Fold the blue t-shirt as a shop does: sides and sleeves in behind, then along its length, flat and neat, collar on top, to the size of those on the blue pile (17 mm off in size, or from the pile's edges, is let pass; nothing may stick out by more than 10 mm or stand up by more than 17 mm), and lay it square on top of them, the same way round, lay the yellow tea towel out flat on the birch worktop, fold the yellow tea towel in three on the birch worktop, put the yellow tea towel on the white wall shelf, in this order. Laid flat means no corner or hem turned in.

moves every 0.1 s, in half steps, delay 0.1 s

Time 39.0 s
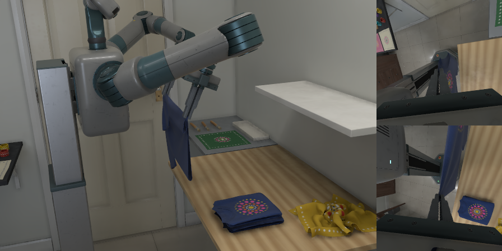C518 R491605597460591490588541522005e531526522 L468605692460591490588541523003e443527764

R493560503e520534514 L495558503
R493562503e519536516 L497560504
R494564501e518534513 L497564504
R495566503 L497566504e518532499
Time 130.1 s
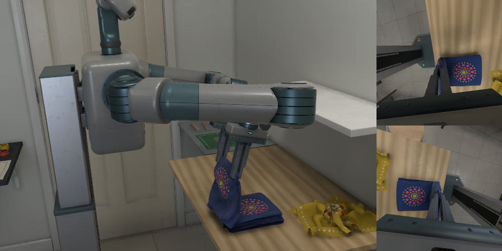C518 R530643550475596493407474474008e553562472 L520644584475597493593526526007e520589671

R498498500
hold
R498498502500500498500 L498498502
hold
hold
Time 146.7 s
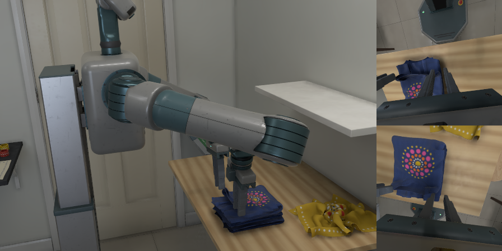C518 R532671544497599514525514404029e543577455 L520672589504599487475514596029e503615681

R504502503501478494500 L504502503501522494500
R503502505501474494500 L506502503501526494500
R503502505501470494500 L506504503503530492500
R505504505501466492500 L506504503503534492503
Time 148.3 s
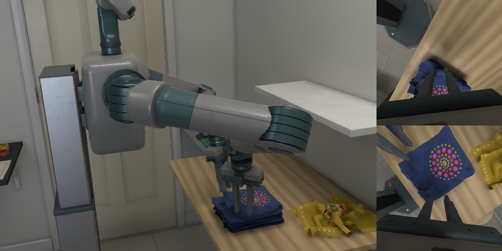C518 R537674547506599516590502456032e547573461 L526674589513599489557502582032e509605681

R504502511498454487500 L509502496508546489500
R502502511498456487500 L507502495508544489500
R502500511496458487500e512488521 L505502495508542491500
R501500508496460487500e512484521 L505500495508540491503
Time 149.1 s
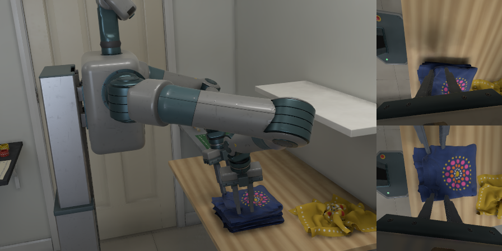C518 R538675550511598517599488505032e550571465 L528675587518598490589488544035e514598678

R499500508498474491500 L501500496505526495500
R499500508497478493500 L501500496505522495500
R499500504497484495500 L500498498503516496500
hold
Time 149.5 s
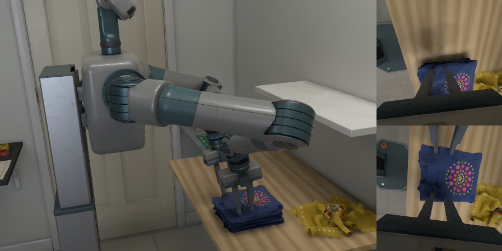C518 R538675551512598518597484520032e550572466 L529675587520598491594484530035e515596676

hold
R498498502
hold
L498500502
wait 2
L498500502
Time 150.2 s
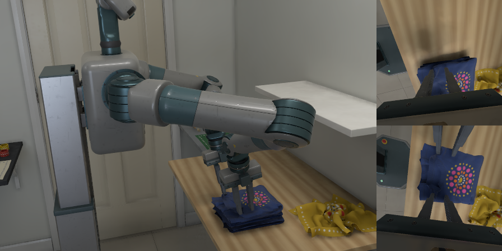C518 R538675552513598517595483525032e551572467 L529675586520597491595483524035e516595676

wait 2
R496500499 L498500502
R496500499500500500506 L496502501500500502503
R494502499500500502500 L494502501501500504500
R494502501497500504503 L494504499501500504506
R494504501 L494502499501500504500
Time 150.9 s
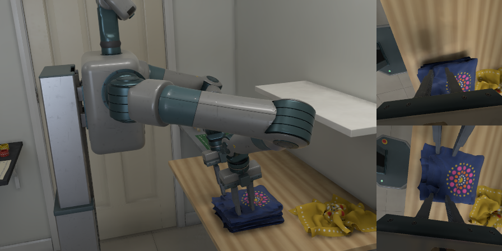C518 R538676551513598517595483525038e551572467 L529676587519598491596483525038e515596676

R494504501497500504504 L492504499499500504503
R492504501 L492504501499500504500
R492502501497500504500 L492504501499500504503
R492502501
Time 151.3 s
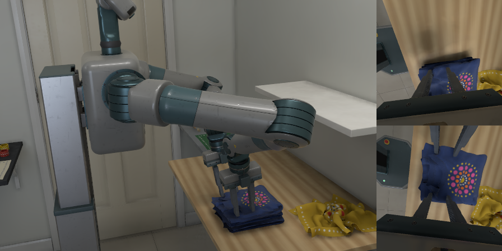C518 R537677551510598516596486525046e551572468 L528677586517598491596486525045e516596676

R494502501 L494502499
R494500501500500502500 L496502499500500502500
R496500501500500502503
hold
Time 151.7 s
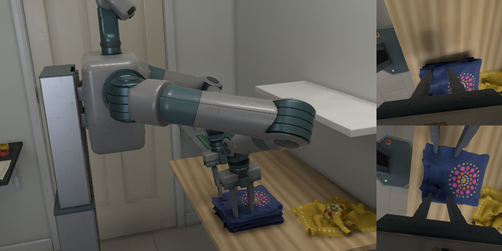C518 R537677551509598515596487525046e551572469 L528678586515598491596487525048e515597676

L498498502
R498498502500500500497
hold
hold
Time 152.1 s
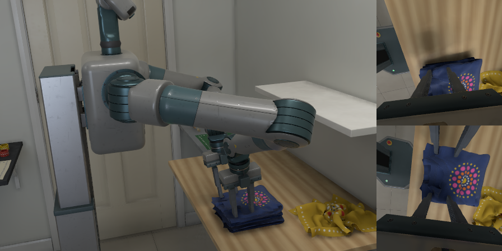C518 R536677551508599515596488525047e552572469 L528678586515598491596488524048e515596676

R498498500
hold
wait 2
R498498502500500500503
hold
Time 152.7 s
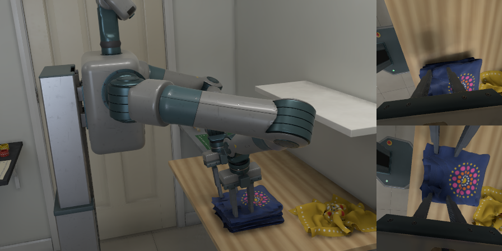C518 R536677551508599515596488525046e551572469 L528678586515598491596488524048e515596676

hold
R498498502498500498497 L498496500
hold
R498498502500500500503
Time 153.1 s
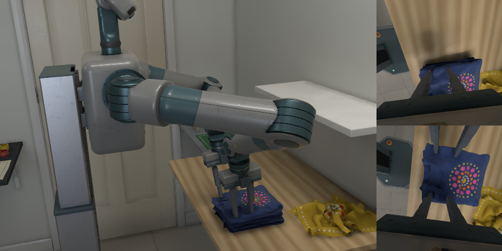C518 R537677551509599515596488525046e551572469 L528677586515598491596488525048e515596676

hold
hold
R498498500
hold
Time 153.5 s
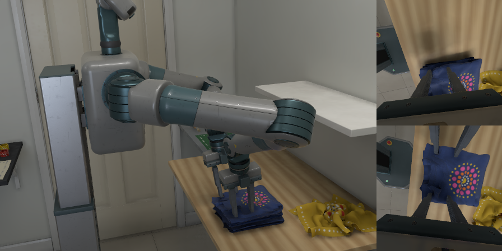C518 R537677551508599515596488525048e551572469 L528677586515598491596488525048e516596676

hold
R496494501 L496494501
R496488501 L496490501
R496484501 L494484501
R496482499 L496482501
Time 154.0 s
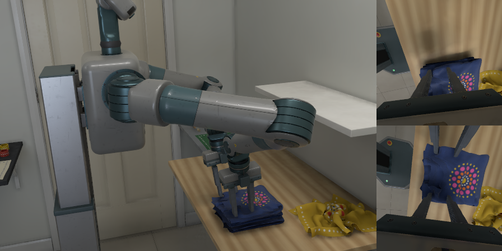C518 R536676551508599515596488525048e551572469 L527676586515598491596488525048e516596676

R496480499 L496480499
R498478500498500498500e503482505 L500478500502500500500
R504478503e506476513 L506478501502500498500
R511480504497500495500e508478514 L511480504504500499500e511476494
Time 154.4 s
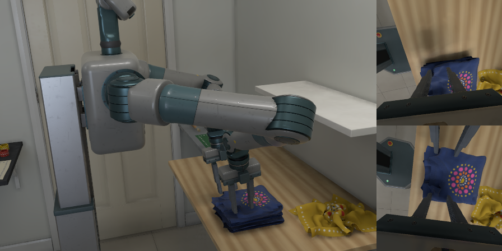C518 R536673551509598515596488525048e551570468 L527673586515599491596488524048e516594676

R519488508 L517486507504498499500
R523494508496500497500 L521494508504498499500
R521504508496502497500 L519504506
R517510505 L517510505504500499500
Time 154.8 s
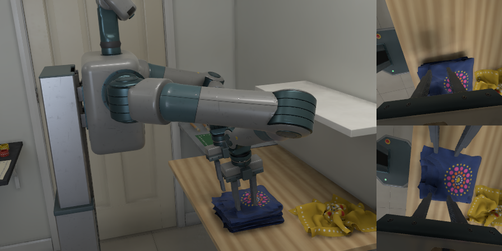C518 R540672552511599513596486525048e552567470 L530672587516599494596486525048e518591675

R509514504 L511514504
R506516503498500500500 L506516503
R502516500 L502518502500500500500
R500518502 L500518502
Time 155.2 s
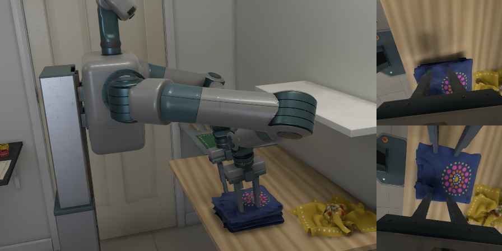C518 R542674553511599512596486525048e553568472 L533674587516599495596486525048e518592674

R498518502 L498518502
R498516502 L498516502
R498510500
hold
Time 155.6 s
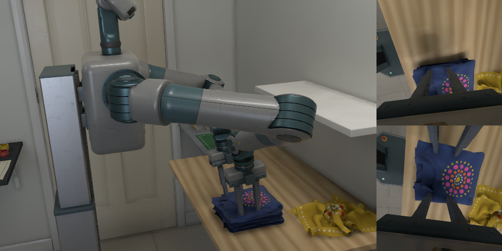C518 R542677553511599512596486525048e553570473 L533677587516599495596486525048e517594674

hold
hold
R494500499 L494500501
R490500498 L492500499
R488500498 L488500498
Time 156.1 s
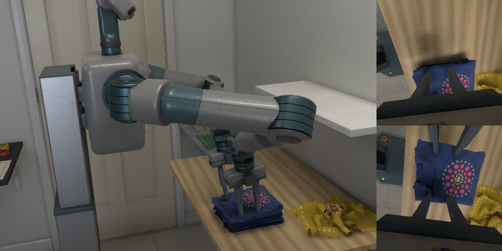C518 R542678552511599512596486525048e553571473 L533678587516599495596486525048e517594674

R488498498 L486500497
R488498498 L486500497
R486498497 L486498497
R486498497 L486498497
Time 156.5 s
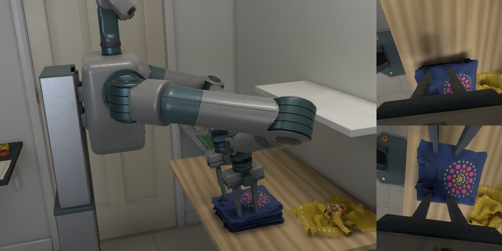C518 R540678552511599512596486525048e553571472 L531678587516599495596486525048e517595673

R486498497 L488498498
hold
hold
hold
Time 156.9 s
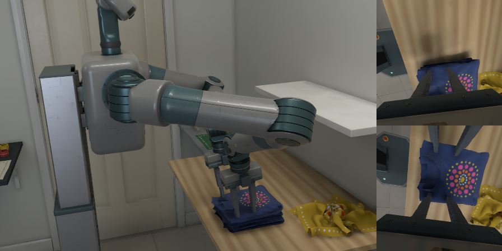C518 R538678551511599512596486525048e553572472 L529678586516599495596486525048e517595673

hold
R498502500 L498500502
L496502501
R498502500e501500506
Re501498504
R494500501 L494500499
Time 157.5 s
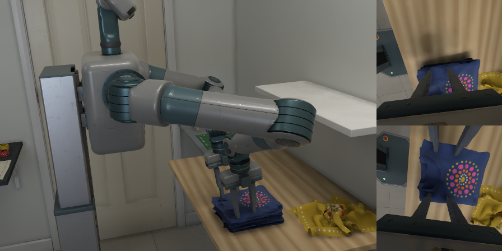C518 R538678551511599512596486525048e553572472 L529678586516599495596486525048e517596673

R490500498 L492500499
R486498497 L488500498
R487498495 L488498498
L488498498
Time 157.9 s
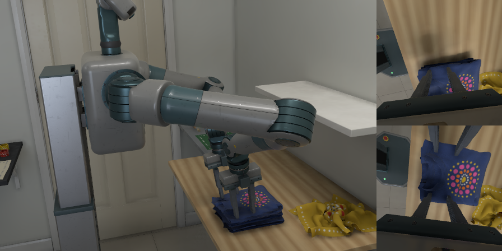C518 R537678551511599512596486525048e553573472 L528679586516599495596486525048e517596673

hold
L496498501
hold
hold
hold
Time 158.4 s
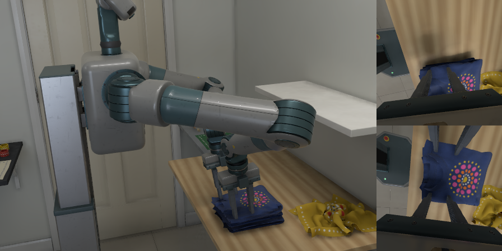C518 R537678550511599512596486525048e552573471 L527678586516599495596486525048e517596673

R498500502499500504500 L498500500499500504500
R498500502499500508500 L498500500497500508500
R498502502496500511500 L498502502496500511500
R498502502495500513500e508480514 L498502502495500513500
R498502502495500513500 L498502502495500513500
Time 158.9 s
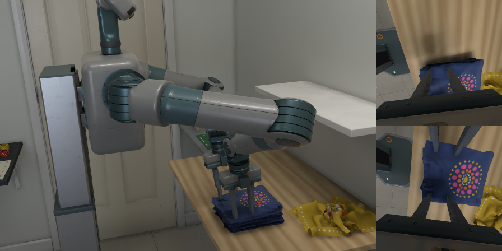C518 R537679550508599511596490525048e553572472 L527679586512599494596490525048e517596673

R498502502498500512500 L498502502495500513500
R498500500499500508500
hold
R498498500500500502500
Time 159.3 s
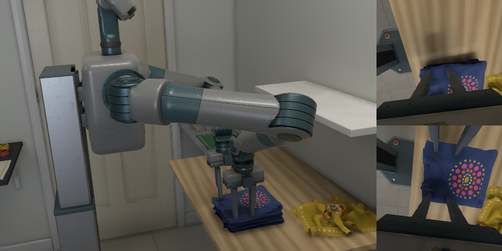C518 R536679551501600509597497525048e553570473 L527679586505600492597498525048e516596674

L498498500
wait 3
R496500501 L498500500
L496502501
R492500499 L494502501
